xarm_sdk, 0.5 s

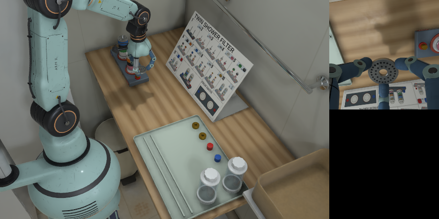R 184 -343 1050, -1 0 -100, 85 -53 0, 41, tips 0 -29 146, 23 14 146, -26 14 146. Base. Camera -811 -107 1950, 63 -22 -75, -32 -95 1
arm.set_servo_cartesian([184.0, -342.6, 1049.8, -179.8, 0.3, 58.2])
arm.set_gripper_position(248)
arm.move_thumb(0.0, -29.4, 145.9)
arm.move_index(23.5, 13.6, 145.8)
arm.move_middle(-25.8, 14.4, 145.7)
base.move(0.0, 0.0, 0.0)

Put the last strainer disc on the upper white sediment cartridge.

arm.set_servo_cartesian([307.2, -348.8, 1047.3, -180.2, -0.4, 64.6])
arm.set_gripper_position(159)
arm.move_thumb(0.0, -19.6, 142.2)
arm.move_index(12.4, 7.4, 141.5)
arm.move_middle(-14.2, 8.0, 141.1)
base.move(-0.1, 0.0, 0.0)
